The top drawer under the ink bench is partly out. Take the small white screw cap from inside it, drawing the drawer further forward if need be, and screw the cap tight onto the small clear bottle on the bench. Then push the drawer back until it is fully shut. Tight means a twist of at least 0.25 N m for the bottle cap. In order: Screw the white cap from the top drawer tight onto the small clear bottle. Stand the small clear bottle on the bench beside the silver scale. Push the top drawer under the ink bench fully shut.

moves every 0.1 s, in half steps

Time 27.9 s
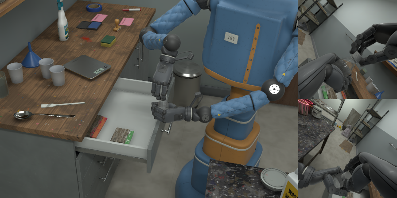C535 R522718571501600500457500410018t512529622i525562624m506565624r486558621e506695664 L512736578423500564564499577000t518461620i524448621m506452622r487452619e635710573

R497500501502516501500t513535484i499481493
R497500501502528501500
R499500502502530501500
R499500502502528501500
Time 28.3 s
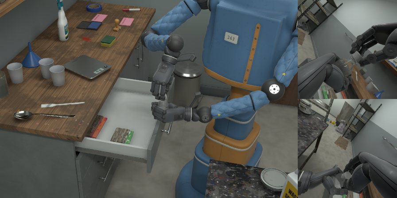C535 R522718571501600500443501418018t511529622i525561624m506565624r486558621e508697661 L512736578424500565565499576000t518461620i524448621m506452622r487452619e635710573

R498500503502518501500
Rt515535485i499484494
hold
Lt499488496
R497500501502506501500t516537483i499483493m500484493
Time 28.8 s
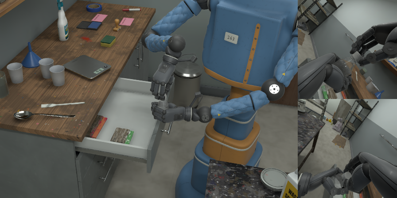C535 R522718571501600500440501420018t512529623i525561624m506566625r486558621e508697660 L512736578424501565565499576000t518461620i524448621m506452622r487452619e635710573

R496500502502510501500t516538482i499482493m500483493
R496500502502512501500t516539481
R498500503502516501500
R497500505502518501500
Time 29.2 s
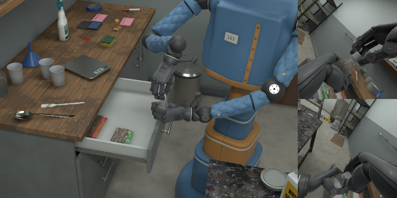C535 R521719571501600500436501423018t513529623i525561624m506565624r486558621e509698659 L512736578424501565565499576000t517461620i524448621m506452622r487452619e635710573

hold
hold
R496500502502496501500t517537483i499483494
R497500501502486501500t518534485i499486495m500485494 Lt500491497i500505498
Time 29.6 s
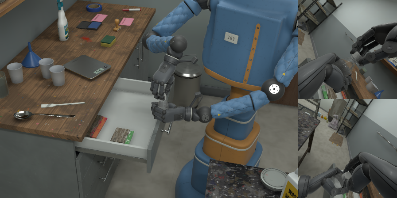C535 R521718571501600500433501425017t512529623i525561624m506565624r486558621e509698659 L512736579424501565565499576000t517461620i524448621m506453622r487452619e635710573

R499500502502482501500t518532486i499487495 Lt500497500i500502500m500500499r500501500
R498500503502484501500t516530487i499488495m499487494 Lt500501500i500499500m500499500r500499500
R498500503500492500500t515529489i499488496m499487495 Lt500501500i500499500m500498500r500498500
R499500502t513528489i499488496m499488495 Lt500500499i500499499m500497500r500498500
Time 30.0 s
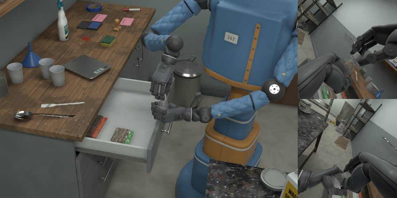C535 R521719571501600500445501416018t519529623i525562624m506564624r486558621e508697661 L513736578424500565565500576000t517465621i524445622m506452621r487450619e635710573

Rt511527490m499488495 Lt500500499i500499500m500497501r500498500
R503498499502502501500t506525490i499486495m499490495 Lt500505501i501494501m500492502r499492501
Rt502523491i499485495m499491496 Lt500515502i501484502m500482502r498477502
R502498501t499522492m499493497 Lt500525503i502474502m500477502r498474501
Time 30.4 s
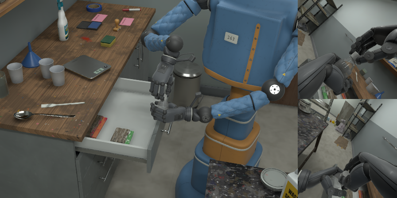C535 R521719571501600501445501417016t528531622i525565625m506561623r486558621e508697661 L513736578423500564564500577014t517471621i525438623m506443623r486441620e636710573

R502498504t496518494i499486495m499495498 L504498500t500531501i502475501m500476501r498476500e498496496
R499496506t494513497i499488497m499496499 L508498498t500524501i502480501m500478501r499485501e499494490
R491496511t494513496 L511496493t500510500i501491500m500484500r499487500
R486496515t495515496i499489497 L518498489t500499500m500490500
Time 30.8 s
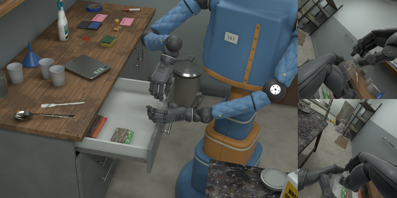C535 R519719573501600501445501417018t524529623i525564625m506562624r486558621e507697663 L514736577423500563563500577071t517500623i527411625m506414624r484415622e636710572

R482496519499500502500 L522496485
R480496523 L526496483r500498500
R474496529 L534494478
R466498534t500518494 L540492475
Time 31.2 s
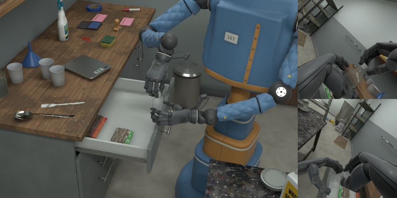C535 R514719578500600500444500417019t521528624i525564625m506563624r486558621e505695669 L519736573423500563563500577070t517496623i527411624m506410624r484410621e642711568

R458498540501500503500e480478551 L549486468
R449496547m500493497 L558480464
R438496554500500500500t500519494 L564478461
R429496558i500489497 L566476462
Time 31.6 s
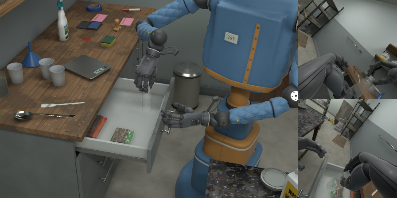C535 R502719588499600500445500417018t520529623i525564625m506563624r486558621e500690683 L531733565422501563563500578070t517496623i527411624m506410624r484410621e655710561

R422496563t500520493i499488496m500492496 L557478466
R418496565t500523492i499487496m500491496 L547482472
R415494566 L532486481
R415494566 L518492492
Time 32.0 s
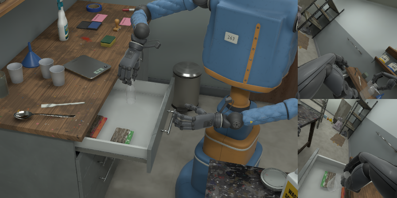C535 R483719602500600500445500417018t519529623i525564625m506564624r486558621e498679701 L541729558422501563563500578070t517496623i527411624m506410624r484410621e665708555

R415496566 L508496498
R417496567
R417494567
R418494565
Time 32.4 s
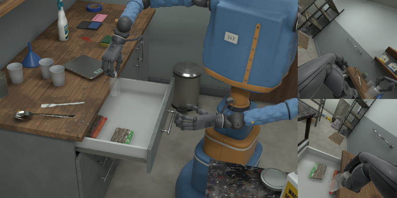C535 R464718617500600500445500417018t518529623i525564625m506564624r486558621e498666712 L541729558423500563563500577070t517496623i527411624m506410624r484410621e666707554

R416496564
R415496566
R417496567
R420496566
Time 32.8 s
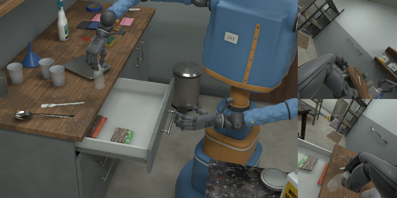C535 R444718631500600500445500417018t518529623i525564625m506564624r486558621e498658716 L541729558423500563563500577070t517496623i527411624m506410624r484410621e666707554

R422498563 L504496500
R426502559
R439510550
R455518538
